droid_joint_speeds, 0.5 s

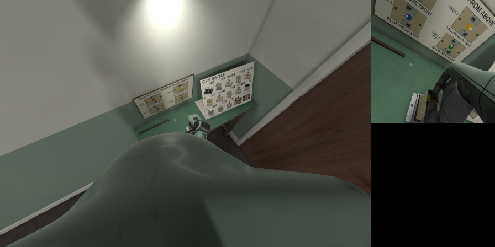R joints 32 -5 99 23 -62 -39, 502 -156 72, 3 0 -100, 100 4 3, 7, tips 23 38 128, 24 75 130, 8 52 77, -13 49 69. Torso joints 805. Camera 91 -14 965, 44 -10 -89, -22 -98 0

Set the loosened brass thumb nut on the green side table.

[0.17, 0.39, -0.43, 0.47, -0.75, -1.32, 1.00, 0.000, 0.000, 0.000, 0.000, 0.000, 0.000, 0.000, 0.002, -0.001, 0.000, 0.004, -0.002, 0.000]
